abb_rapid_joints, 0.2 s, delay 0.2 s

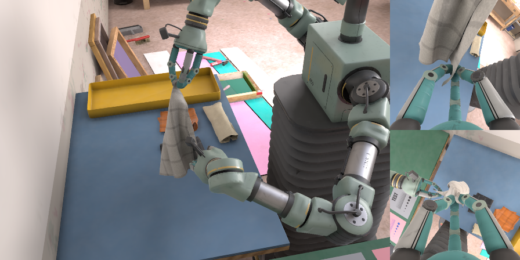R joints 132 3 -106 72 -79 76 -42, 552 113 401, 37 34 -86, 1 -93 -37, 0, tips 0 -7 147, 8 6 149, -5 2 148. L joints 60 57 -44 94 -86 89 -108, 512 221 207, 10 -84 -54, -42 -53 74, 0, tips 0 5 148, 8 -7 149, -6 -3 148. Torso joints 310. Base. Camera 609 1028 961, -8 -78 -62, -99 14 -5
T_ROB_R: MoveAbsJ [132.1,3.4,-106.0,72.1,-79.2,75.9,-41.6], vmax, fine, tool0;
T_ROB_R: g_MoveTo 0.0;
T_ROB_R: Set_thumb [0.0,-7.1,147.4];
T_ROB_R: Set_index [8.2,5.5,148.9];
T_ROB_R: Set_middle [-5.3,1.9,147.6];
T_ROB_L: MoveAbsJ [60.3,57.3,-44.1,94.0,-85.6,89.4,-108.2], vmax, fine, tool0;
T_ROB_L: g_MoveTo 0.0;
T_ROB_L: Set_thumb [0.0,5.3,148.2];
T_ROB_L: Set_index [8.4,-6.7,149.2];
T_ROB_L: Set_middle [-6.0,-3.1,147.7];
Set_torso [310.4];
Set_base [0.0,0.0,0.0];

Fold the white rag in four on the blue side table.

T_ROB_R: MoveAbsJ [130.3,1.1,-108.0,69.3,-81.6,75.5,-48.4], vmax, fine, tool0;
T_ROB_R: g_MoveTo 16.1;
T_ROB_R: Set_thumb [0.0,9.7,137.4];
T_ROB_R: Set_index [-17.0,-9.5,131.2];
T_ROB_R: Set_middle [16.2,-9.2,131.1];
T_ROB_L: MoveAbsJ [68.9,62.0,-48.4,97.9,-95.3,95.4,-101.1], vmax, fine, tool0;
T_ROB_L: g_MoveTo 17.5;
T_ROB_L: Set_thumb [0.0,-14.6,136.3];
T_ROB_L: Set_index [-16.0,9.4,131.8];
T_ROB_L: Set_middle [14.4,8.9,132.3];
